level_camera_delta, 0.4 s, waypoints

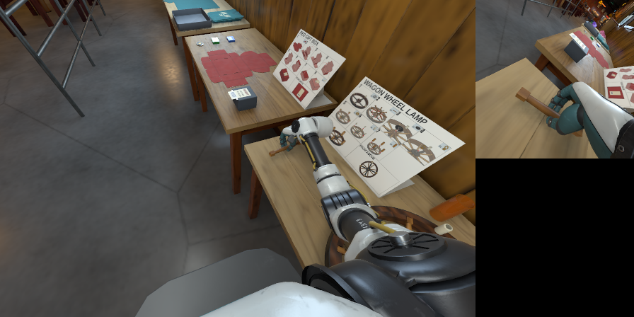R 222 660 591, 0 100 0, -48 0 88, 13, tips 15 32 125, 24 60 126, 6 60 126, -10 40 61, -21 39 55. Base. Camera 1503, 0 78 62, 100 0 0

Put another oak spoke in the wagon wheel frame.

R455444495500529500487t501512496i499496499m499494498r500501497l500501498
